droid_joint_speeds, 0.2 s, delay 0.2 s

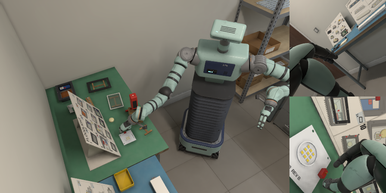R joints 65 24 28 53 -5 -100 48, 644 -513 40, -27 -26 -93, 68 -73 0, 16, tips 13 19 105, 13 59 105, 5 36 62. L joints 7 78 4 143 51 -59 69, 463 267 135, 44 -13 -89, -86 23 -46, 81, tips 13 10 103, 18 -89 104, 3 -89 105. Torso joints 171. Base. Camera 1372 -118 1165, -66 -22 -71, -28 96 -4

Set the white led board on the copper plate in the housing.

[-0.03, 0.00, -0.03, -0.08, -0.02, 0.10, 0.03, 0.80, 0.000, 0.000, 0.000, 0.000, 0.000, 0.000, 0.000, 0.000, 0.000, 0.00, 0.00, 0.00, 0.00, 0.00, 0.00, 0.00, 0.00, 0.000, 0.000, 0.000, 0.000, 0.000, 0.000, 0.000, 0.000, 0.000, 0.000, 0.000, 0.000, 0.00]
